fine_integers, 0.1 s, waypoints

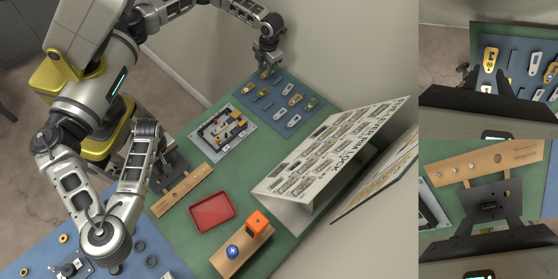R 249 -106 51, 0 0 -100, -49 -87 0, 61. L 470 372 41, 0 0 -100, 79 -62 0, 37. Base. Camera 551 -396 896, -20 43 -88, 95 31 -6
24931,-10624,5122,-30357,7997,-61,6094,46958,37238,4129,28194,13761,-15,3704,0,0,0

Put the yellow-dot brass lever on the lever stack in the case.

24966,-10587,5150,-30315,8133,32,6094,46845,37149,1795,28193,13761,-12,3704,0,-2,-1
